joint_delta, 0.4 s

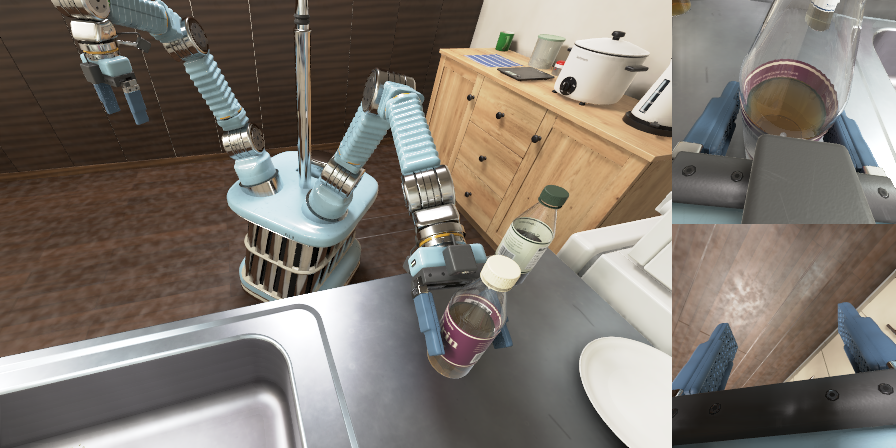R joints -22 9 1 71 -19 107 19, 424 -202 918, 0 0 -100, 0 100 0, 94. L joints 3 9 -32 84 -33 10 21, 574 641 876, 74 55 -38, 59 -80 0, 78. Torso joints 250. Camera 837 574 1243, -67 -33 -66, -48 88 5

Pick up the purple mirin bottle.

R500501500499500500500500 L504501504498503501496492
